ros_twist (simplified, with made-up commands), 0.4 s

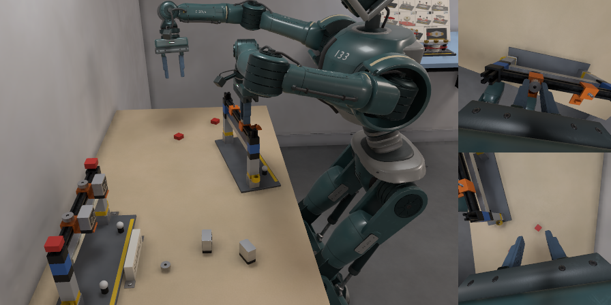R 586 -285 257, -5 26 -97, 98 21 0, 43. L 362 -35 198, 0 0 -100, 18 -98 0, 22. Base. Camera 473 1076 734, -5 -86 -51, -100 6 -1

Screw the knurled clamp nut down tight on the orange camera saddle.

right_twist: {linear: {x: 0.000, y: 0.000, z: 0.000}, angular: {x: 0.00, y: 0.00, z: 0.00}}
right_gripper: {position: 0.043}
left_twist: {linear: {x: 0.000, y: 0.000, z: 0.000}, angular: {x: 0.00, y: 0.00, z: -2.23}}
left_gripper: {position: 0.012}
cmd_vel: {linear: {x: 0.000, y: 0.000}, angular: {z: 0.000}}
